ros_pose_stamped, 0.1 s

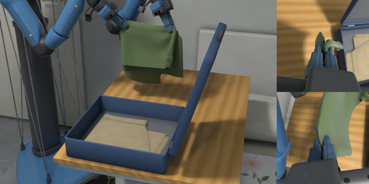R 454 135 353, 44 58 -68, 73 -67 -10, 7. L 637 237 355, 56 4 -83, 21 -97 10, 8. Base. Camera 1710 -971 886, -65 61 -46, 69 72 -1
right_pose: {position: {x: 0.4544, y: 0.1348, z: 0.3527}, orientation: {x: -0.847, y: -0.350, z: -0.346, w: 0.202}}
right_gripper: {position: 0.0068}
left_pose: {position: {x: 0.6371, y: 0.2368, z: 0.3546}, orientation: {x: 0.949, y: 0.114, z: 0.293, w: 0.015}}
left_gripper: {position: 0.0078}
base: {forward: 0.0000, left: 0.0000, turn_left: 0.000}

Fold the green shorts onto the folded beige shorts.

right_pose: {position: {x: 0.4629, y: 0.1400, z: 0.3486}, orientation: {x: -0.848, y: -0.351, z: -0.341, w: 0.202}}
right_gripper: {position: 0.0043}
left_pose: {position: {x: 0.6462, y: 0.2425, z: 0.3481}, orientation: {x: 0.950, y: 0.115, z: 0.290, w: 0.017}}
left_gripper: {position: 0.0079}
base: {forward: -0.0020, left: -0.0011, turn_left: 0.000}
